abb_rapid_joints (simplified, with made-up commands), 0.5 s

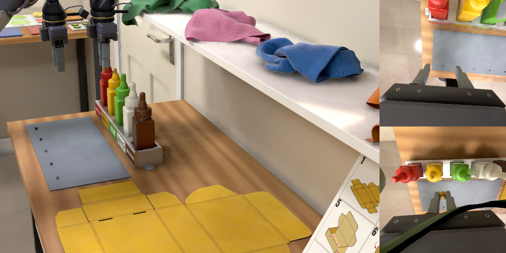R joints -34 62 1 47 -18 84 35, 550 90 217, -1 0 -100, 6 -100 0, 14. L joints -41 25 -38 104 -6 57 8, 434 181 198, 1 0 -100, 0 -100 0, 60. Torso joints 571. Base. Camera 160 -1517 678, 35 86 -37, 93 -38 0
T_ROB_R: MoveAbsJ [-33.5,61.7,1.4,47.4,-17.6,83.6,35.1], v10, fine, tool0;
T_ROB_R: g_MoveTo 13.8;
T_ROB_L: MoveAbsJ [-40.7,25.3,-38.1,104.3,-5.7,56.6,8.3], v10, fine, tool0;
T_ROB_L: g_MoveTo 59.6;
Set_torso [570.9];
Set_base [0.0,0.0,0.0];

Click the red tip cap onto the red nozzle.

T_ROB_R: MoveAbsJ [-34.1,75.7,0.7,20.6,-17.1,95.4,34.7], v300, fine, tool0;
T_ROB_R: g_MoveTo 0.0;
T_ROB_L: MoveAbsJ [-41.8,24.1,-38.4,106.4,-6.4,56.0,9.4], v30, fine, tool0;
Set_base [0.1,0.0,0.0];
